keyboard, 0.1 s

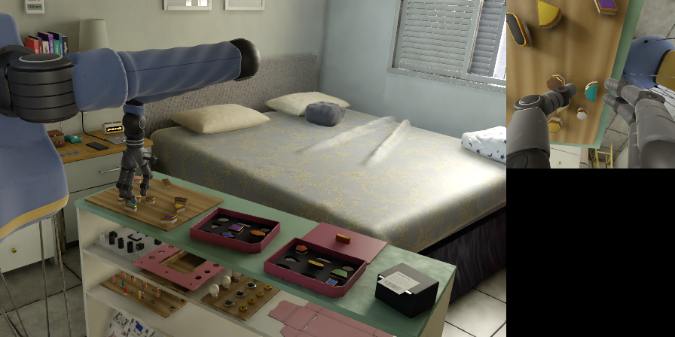R -377 724 1645, 1 100 -1, -47 -1 -88, 46, tips 0 -35 177, 15 33 178, -15 33 178. Base. Camera 798, 2 35 94, 100 -5 0

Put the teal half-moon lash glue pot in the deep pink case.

> a7 f3 w3
